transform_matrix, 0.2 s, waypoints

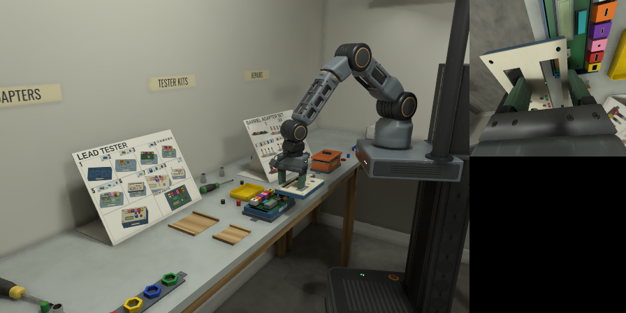R 462 288 107, 0 0 -100, 89 -46 0, 65. Base. Camera 479 1469 540, 15 -95 -28, -99 -16 -1
matrix: 0.456 0.890 -0.001 0.462 0.890 -0.456 -0.003 0.288 -0.003 0.001 -1.000 0.107; gripper: 0.065
base: 0.000 0.000 0.000

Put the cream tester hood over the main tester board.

matrix: 0.454 0.891 0.000 0.466 0.891 -0.454 0.001 0.303 0.001 0.000 -1.000 0.104; gripper: 0.055
